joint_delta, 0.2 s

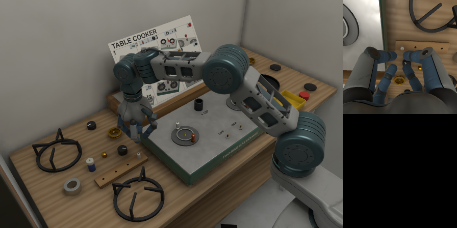R joints 2 -28 45 65 0 71 -22, 670 203 132, -1 -1 -100, 68 73 -1, 26, tips 0 -23 157, 23 0 158, 0 22 157, -23 0 157. Torso joints 587. Base. Camera 24 579 832, 60 -49 -64, -64 -76 -2

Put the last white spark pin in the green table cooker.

R516473538500495457535501t500499500i501500499m500500499r501500500 B500500500
